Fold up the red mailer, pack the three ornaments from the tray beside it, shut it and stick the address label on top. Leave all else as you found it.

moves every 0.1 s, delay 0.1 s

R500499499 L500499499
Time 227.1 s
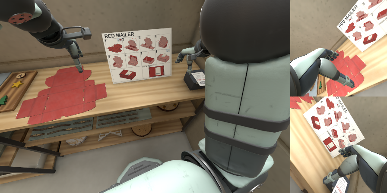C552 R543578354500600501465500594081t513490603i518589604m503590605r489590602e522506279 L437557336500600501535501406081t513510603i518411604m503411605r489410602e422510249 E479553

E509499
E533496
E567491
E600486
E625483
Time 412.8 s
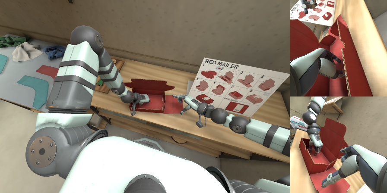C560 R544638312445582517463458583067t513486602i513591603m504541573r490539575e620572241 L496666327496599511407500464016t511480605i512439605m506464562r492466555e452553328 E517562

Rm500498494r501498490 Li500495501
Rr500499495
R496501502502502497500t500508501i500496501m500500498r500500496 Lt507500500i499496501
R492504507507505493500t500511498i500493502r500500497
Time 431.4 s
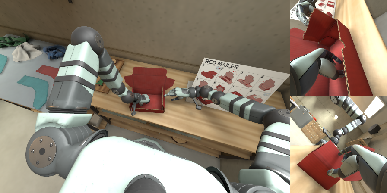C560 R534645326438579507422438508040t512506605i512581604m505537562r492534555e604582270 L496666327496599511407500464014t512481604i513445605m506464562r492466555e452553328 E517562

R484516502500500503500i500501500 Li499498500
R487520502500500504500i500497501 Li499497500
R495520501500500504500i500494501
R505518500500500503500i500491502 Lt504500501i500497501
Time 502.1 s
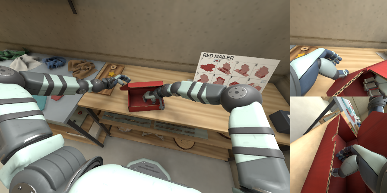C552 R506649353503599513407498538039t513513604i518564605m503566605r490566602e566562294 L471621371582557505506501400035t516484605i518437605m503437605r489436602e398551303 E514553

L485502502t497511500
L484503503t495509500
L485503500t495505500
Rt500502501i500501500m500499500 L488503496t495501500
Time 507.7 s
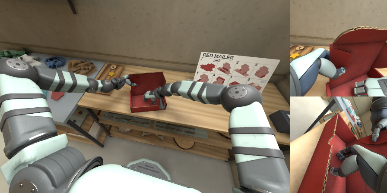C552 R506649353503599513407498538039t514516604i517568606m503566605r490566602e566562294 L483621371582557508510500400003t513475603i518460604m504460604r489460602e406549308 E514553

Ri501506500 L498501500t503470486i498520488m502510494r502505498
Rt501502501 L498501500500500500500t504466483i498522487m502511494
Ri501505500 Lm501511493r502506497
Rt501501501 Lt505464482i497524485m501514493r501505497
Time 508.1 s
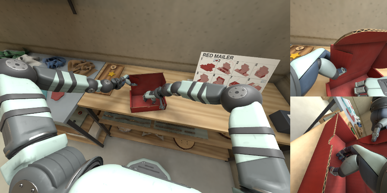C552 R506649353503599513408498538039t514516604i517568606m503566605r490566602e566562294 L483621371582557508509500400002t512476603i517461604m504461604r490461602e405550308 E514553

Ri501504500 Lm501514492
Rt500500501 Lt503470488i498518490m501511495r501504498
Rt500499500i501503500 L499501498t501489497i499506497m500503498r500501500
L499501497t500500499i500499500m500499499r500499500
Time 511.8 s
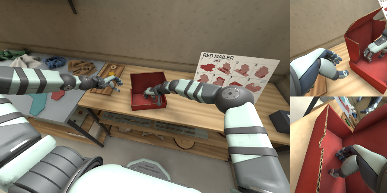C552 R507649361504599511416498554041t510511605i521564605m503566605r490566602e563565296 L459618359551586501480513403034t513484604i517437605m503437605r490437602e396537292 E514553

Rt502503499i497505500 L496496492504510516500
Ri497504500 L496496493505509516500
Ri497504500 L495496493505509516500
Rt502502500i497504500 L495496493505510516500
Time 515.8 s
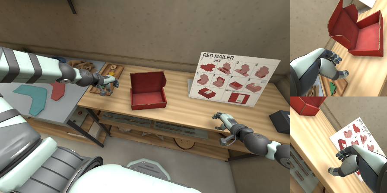C552 R593634307501597526505474596040t513513605i518566606m503566605r490566602e622576208 L452615353505600507447509415034t513484604i517437605m503437605r490437602e408520286 E514553

R500499499
R500498498
hold
hold
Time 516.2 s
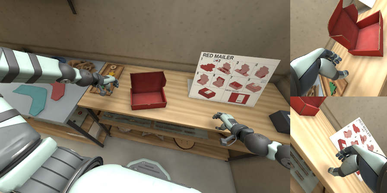C552 R593634306501597526505474596040t513513605i518566606m503566605r490566602e621576208 L452615353505600507447509415034t513484604i517437605m503437605r490437602e408520286 E514553

hold
R499498499 L499499499
R499494499e500495501 L499495499e498498500
R500488499e500488501 L500488499e498491501
R500482499e500481501 L500481499e499483501
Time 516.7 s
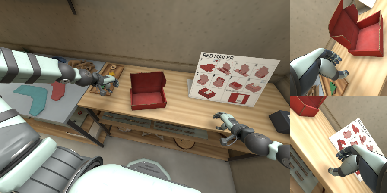C552 R593633306501597526505474596040t513513605i518566606m503566605r490566602e621577207 L452615353505600507448509415034t513484604i517437605m503437605r490437602e408521286 E514553

R500476499e500477501 L499476499e501478500
R499472499e500477500 L499473499e501476498
R499475499e500477500 L499475499e501477499
R500477499e500477501 L500478499e501479501
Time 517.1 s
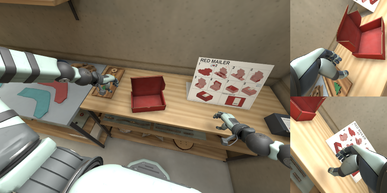C552 R593632306501597526505474596040t513513605i518566606m503566605r490566602e621578207 L452613353505600508448509415034t513484604i517437605m503437605r490437602e408521285 E514553

R500480499e500478501 L500479499e501480501
R499479499e500479501 L500479499e501480501
R499479499e500479501 L499479499e500480501
R500478499e500478501 L499479499e500479501
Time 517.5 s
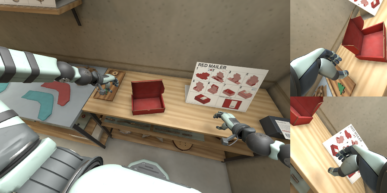C552 R593632306501597526505474596040t513513605i518566606m503566605r490566602e621577207 L452613353505600507447509415034t513484604i517437605m503437605r490437602e408520285 E514553

R500478499e500478501 L499479499e500480502
R500478499e500477501 L500478499e501479501
R499479499e500478501 L500479499e501480501
R499483499e500479502 L499483499e500482503
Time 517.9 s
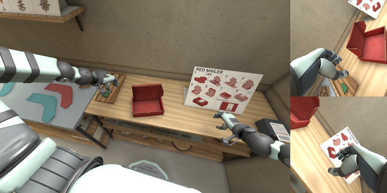C552 R593632306501597526505474596040t513513605i518566606m503566605r490566602e621577207 L452613353505600507448509415034t513484604i517437605m503437605r490437602e408521285 E514553

R499489499e500482502 L499490499e499487506
R500496499 Le500495504
hold
hold
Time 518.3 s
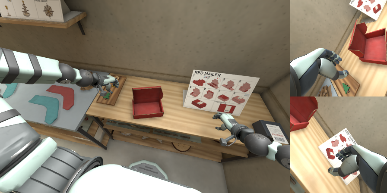C552 R593634306501597526505474597040t513513605i518566606m503566605r490566602e621576207 L452615353505600507448509415034t513484604i517437605m503437605r490437602e408520286 E514553

hold
hold
B501502498
B503510493
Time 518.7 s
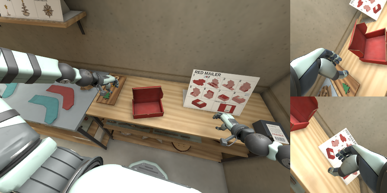C552 R593633306501597526505474596040t513513605i518566606m503566605r490566602e621577207 L452615353505600507447509415034t513484604i517437605m503437605r490437602e408520286 E514553

B507521486
B511533478
B515544472
B518552466
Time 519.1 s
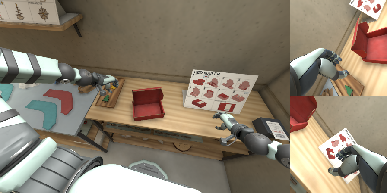C552 R592633307501597526505474596040t513513605i518566606m503566605r490566602e622576209 L451614353505600508448509415034t513484604i517437605m503437605r490437602e407520285 E514553

B521558462
B522561460
B522562459
B521561459
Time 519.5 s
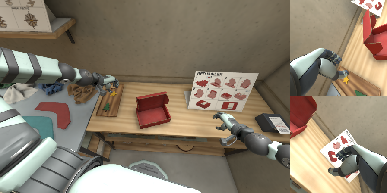C552 R593633306501597526505474597040t513513605i518566606m503566605r490566602e625576208 L453615353505600507447509415034t513484604i517437605m503437605r490437602e410520283 E514553

B520557462
B517551467
B514542472
B511532479
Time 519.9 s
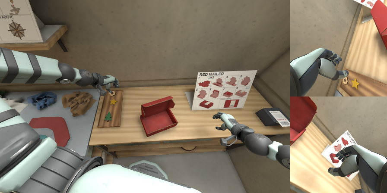C552 R594633306502597526505474597040t513513605i518566606m503566605r490566602e625576207 L453615353505600507447509415034t513484604i517437605m503437605r490437602e410520283 E514553

B507520487
B503509494
hold
hold
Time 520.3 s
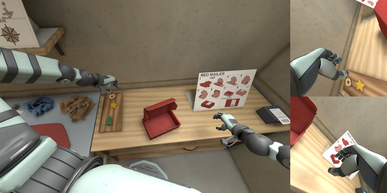C552 R594633306502597526505474597040t513513605i518566606m503566605r490566602e622577206 L453615352505600507447509415034t513484604i517437605m503437605r490437602e409520285 E514553

hold
hold
hold
hold
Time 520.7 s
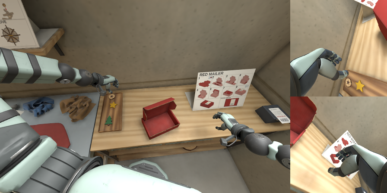C552 R593633306501597526505474596040t513513605i518566606m503566605r490566602e621576207 L452615353505600507448509415034t513484604i517437605m503437605r490437602e407520286 E514553

hold
hold
hold
hold
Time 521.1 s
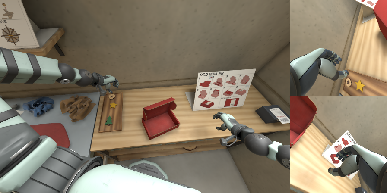C552 R593633306501597526505474596040t513513605i518566606m503566605r490566602e621576207 L452615353505600508447509415034t513484604i517437605m503437605r490437602e408520286 E514553

Lt499501500i500499500m500501500
Lt499506501i499492501m500509495r500505498
Lt500515501i498483501m501519483r500516489
Lt500522499i496478499m501524467r502529470
Lt500521498i496481497m501517464r502524462
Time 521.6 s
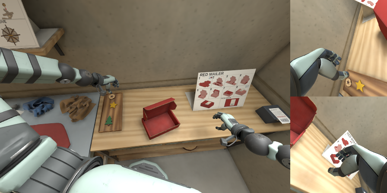C552 R593633306501597526505474596040t513513605i518566606m503566605r490566602e621576207 L452615353505600507447509415039t512490605i517430607m504447599r490443599e408520286 E514553

Li498489497m500507476r502513469
Li499496499m501501490
Lm501500496r500501494
Lr500500496
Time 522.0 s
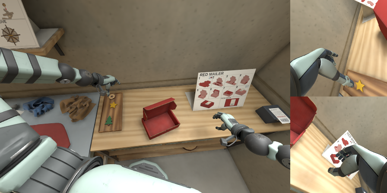C552 R593633306501597526505474596040t513513605i518566606m503566605r490566602e621576207 L452615353505600507447509415060t512510603i513411604m505463565r492467561e408520286 E514553

Lr500499496
L497505503501502501500t500492501i499503501
L492514510502506502500t500491501i499505501
L487524517503511503500
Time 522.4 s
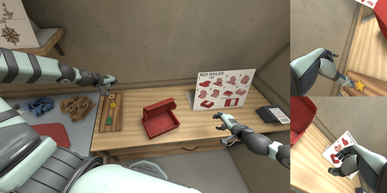C552 R593633306501597526505474596040t513513605i518566606m503566605r490566602e621576207 L452615353504600508447509416059t512509604i513413605m506463563r492467556e407521287 E514553

L483532523504514504500i500505500
L481536526504515505500t500492501i500507501m500500499
L481537526504516506500t500500501i500502500m499500500
L482536526505516506500t500501500
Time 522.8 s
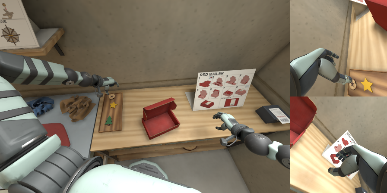C552 R593633306501597526505474596040t513513605i518566606m503566605r490566602e621576207 L446628363500599512432509428046t512501604i512420606m506463562r492467556e406531297 E514553

L482536525505516505500
L482536526505516505500
L481536526505515505500m501500500
L481536526505515505500
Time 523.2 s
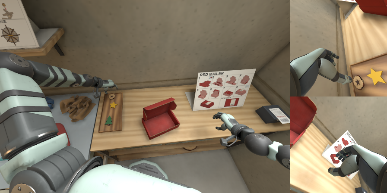C552 R593633306501597526505474596040t513513605i518566606m503566605r490566602e621577207 L438644375495598519416506446047t512501605i512420606m505463562r492467556e408546308 E514553

L481537526505516506500
L483534524505515505500
L486529520504512504500
L490519513503508503500
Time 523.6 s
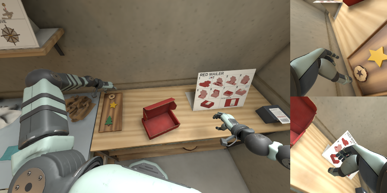C552 R593633306501597526505474596040t513513605i518566606m503566605r490566602e621577207 L430659386493596527406502467047t512501604i512420605m506463562r492467556e412567315 E514553

L495508505
hold
hold
hold
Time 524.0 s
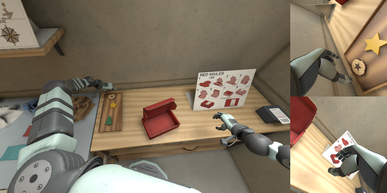C552 R593633306501597526505474596040t513513605i518566606m503566605r490566602e621577207 L428664390492595530403500474047t512501604i512420605m506463562r492467556e414578316 E514553

hold
hold
L498498498
hold
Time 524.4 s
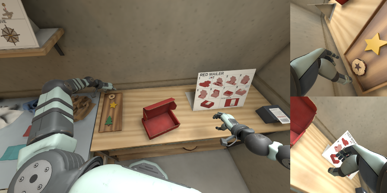C552 R593633306501597526505474596040t513513605i518566606m503566605r490566602e621577207 L428664390492595530403500474047t512501604i512420605m506463562r492467556e414577316 E514553

hold
hold
hold
L500511500
L499523500
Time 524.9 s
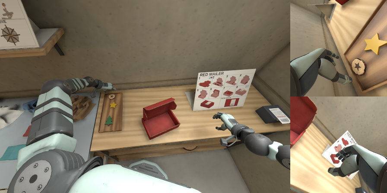C552 R593633306501597526505474596040t513513605i518566606m503566605r490566602e621577207 L427664390492595530403500474047t512501604i512420605m506463562r492467556e413577316 E514553

L498528500
L499525501501501500500
L500519500
L500515499
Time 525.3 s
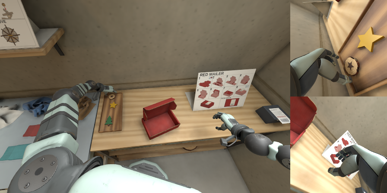C552 R593633306501597526505474596040t513513605i518566606m503566605r490566602e621577207 L427674390492595530403500475047t512501604i512420605m506463562r492467556e416592315 E514553

L500512499
L500512498
L500507498
L500502498
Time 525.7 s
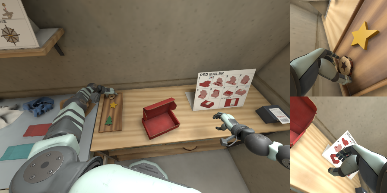C552 R593633306501597526505474596040t513513605i518566606m503566605r490566602e621577207 L427680391492595530403500475047t512501604i512420605m506463562r492467556e419603312 E514553

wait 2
Lt501496500i501503500
Lt501494500i501504500
hold
Lt501494500i500506500
Lt501494500i500506500
Lt501494500i500506500
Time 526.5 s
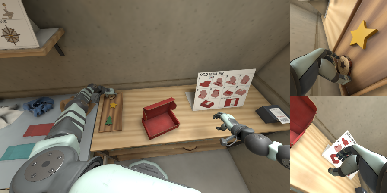C552 R593633306501597526505474596040t513513605i518566606m503566605r490566602e621577207 L426681391492595530403500475043t512499604i513422605m506463562r492467556e420604312 E514553

Li500506500
Lt501494500i500506500
Lt501494501i501506501
Li501506501
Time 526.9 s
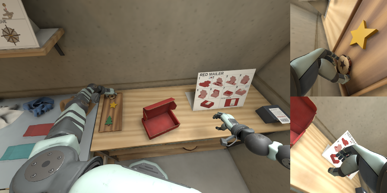C552 R593633306501597526505474596040t513513605i518566606m503566605r490566602e621577207 L426681391492595531403500475037t512495604i512428605m506463562r492467556e420604312 E514553

Li501506500
Lt501499500i501502500
Lt501494500i501506500m500500498r500499499
Lt501491500i501508500m500500497r500500497
hold
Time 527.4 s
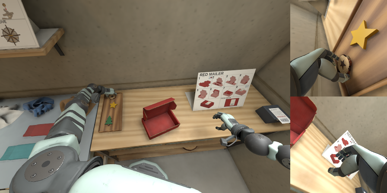C552 R593633306501597526505474596040t513513605i518566606m503566605r490566602e621577207 L426681391492595531403500475034t512493604i512430605m506463561r492466555e420604312 E514553

Lt501491499i501509499m500500497r500500498
Lm500500497r500500498
hold
Lt502490500i501510500m500500497r500500498
hold
Lm500500498r500500498
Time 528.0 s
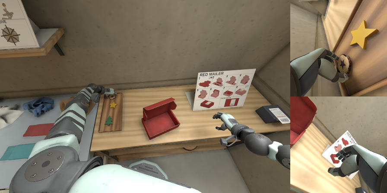C552 R593633306501597526505474596040t513513605i518566606m503566605r490566602e621577207 L426681391492595531403500475033t511492604i512431605m506463556r492466551e420604312 E514553

Li501510499m500500498r500500498
hold
hold
Lm500499498r500499499
Le497493502
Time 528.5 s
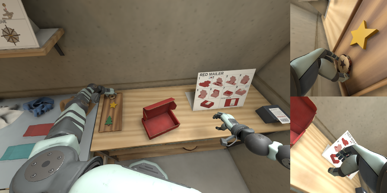C552 R593633306501597526505474596040t513513605i518566606m503566605r490566602e621577207 L426681391492595531403500475033t511492604i512431605m506463554r492466549e420604312 E514553

hold
L500499498e495489503
L500494498r500499499e493484504
L500487498
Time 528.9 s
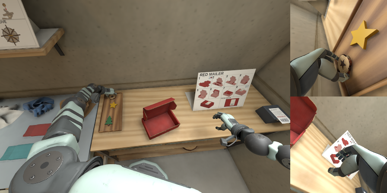C552 R593633306501597526505474596040t513513605i518566606m503566605r490566602e621577207 L426681391492595530403500475033t512492605i512431605m506462552r492465548e418600313 E514553

L500479498
L502472496500499500500
L505468491499498500500
L511471482498497499500
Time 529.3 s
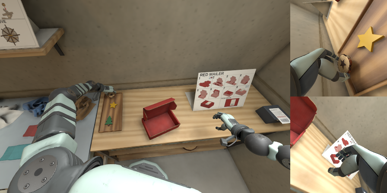C552 R593633306501597526505474596040t513513605i518566606m503566605r490566602e621577207 L427672390492595530403500474033t513492605i512431605m506462552r492464547e413588315 E514553

L520481469497495498500
L527490459497493498500
L531494454496492498500
L531495453496492498500e489477490
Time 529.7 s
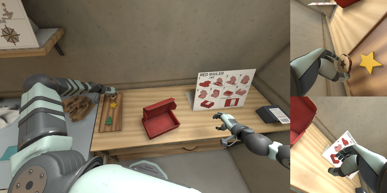C552 R593633306501597526505474596040t513513605i518566606m503566605r490566602e621577207 L436665377492596526406501466033t513492605i512431605m506462552r492464547e408568313 E514553

L532496453496492497500t499490499e489485490
L532496454496492497500e492488492
L532496454495492497500e496491495
L531496454495492498500e498493497
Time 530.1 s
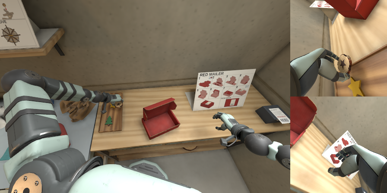C552 R593633306501597526505474596040t513513605i518566606m503566605r490566602e621577207 L449664357493598520411502454033t512492604i512431605m506462552r492464547e403560309 E514553

L531496454496491498500
L531495455496491497500
L532495454496492497500t501490499i501510499
L531496454496492498500t501492499i500507499
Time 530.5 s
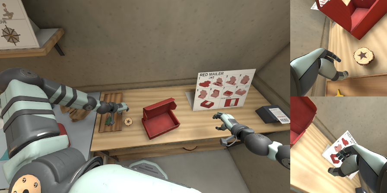C552 R593633306501597526505474596040t513513605i518566606m503566605r490566602e621576207 L462662338494599513418502443021t512484604i513439605m506462552r492464547e403558308 E514553

L531496454496492498500t501502501i500498501m500501505r500501504
L521497468497494498500t500500501i499500501m500501510r500502508
L509499486t500498501i499501501
Li500504500
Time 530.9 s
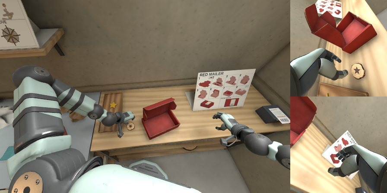C552 R593633306501597526505474596040t513513605i518566606m503566605r490566602e621576207 L473661322496600508424502435018t512482604i513440605m506463559r492466553e408559313 E514553

Lt500495500i500505500
L499500499t500495500i500505500
Lt500495500i500505500
Lt500496500i501505500
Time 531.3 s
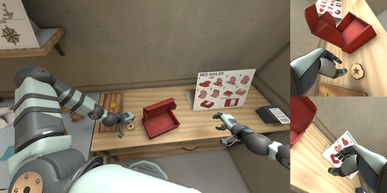C552 R593633306501597526505474596040t513513605i518566606m503566605r490566602e621576207 L473661322496600508424502435010t513477604i513446605m506463562r492466555e409559313 E514553

Lt500496500i501505500
Lt500496500i501505500
Lt500496500i500505500
Lt500495500i500505500
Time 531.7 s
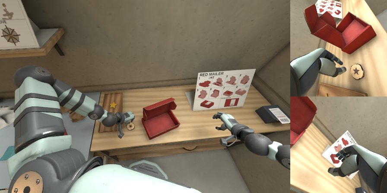C552 R593633306501597526505474596040t513513605i518566606m503566605r490566602e621576207 L473661322496600508424502435002t513472605i514452606m506463562r492466555e409559313 E514553

Lt500495500i501505500
Lt500496500i501504499
Lt500500501i500499501m499500502
Lt499512502i500489502m499499513
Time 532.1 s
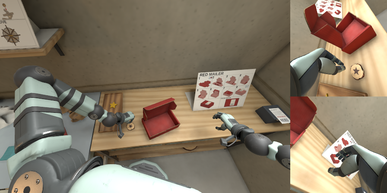C552 R593633306501597526505474596040t513513605i518566606m503566605r490566602e621576207 L473661322496600508424502435000t513467605i514457605m506463562r492466555e409559313 E514553

Lt500525502i501470502m498485532
Lt500538499i504462500m500459540
Li505467497m501451529
Lt500522496i505480496m502460511
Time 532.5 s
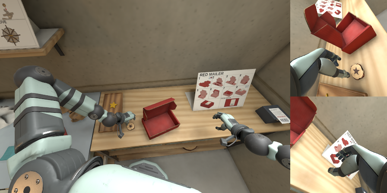C552 R593633306501597526505474596040t513513605i518566606m503566605r490566602e621576207 L473661322496600508424502435051t512496607i516424608m504440601r492466555e409559313 E514553

Lm501483500
Lm500493499
Lm500497500
Lt501500500i500503501m500502500
L498505500499495499500t500496501i500508501m500506500
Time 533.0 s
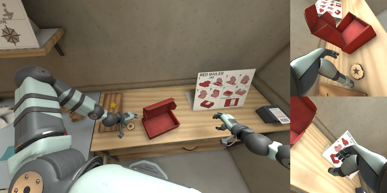C552 R593633306501597526505474596040t513513605i518566606m503566605r490566602e621576207 L473661322496600508424502435081t512511603i520411604m505411605r492466555e409559313 E514553

L497514501498487498500t500495501i500508501
L496520502497483497500t500494501m500505500
L495521503496482497500t500492501
L496521503497484497500t500499500m500501500
